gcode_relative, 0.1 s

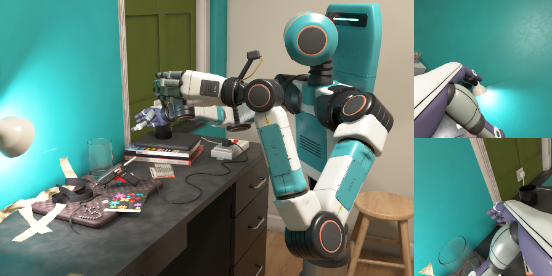R 506 -489 219, 83 -23 -50, -26 -97 3, 93, tips 15 -22 116, 21 115 112, 4 117 116, -13 117 112, -29 112 90. L 494 78 461, 18 -97 -15, -97 -14 -22, 93, tips 15 10 122, 21 -103 119, 4 -105 123, -13 -106 119, -28 -101 98. Camera 792 1133 644, -31 -91 -28, -95 33 0

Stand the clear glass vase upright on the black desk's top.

T1 G91 G1 X10.2 Y0.5 Z-8.9 A0.1 B0.7 C-3.9 S93.1
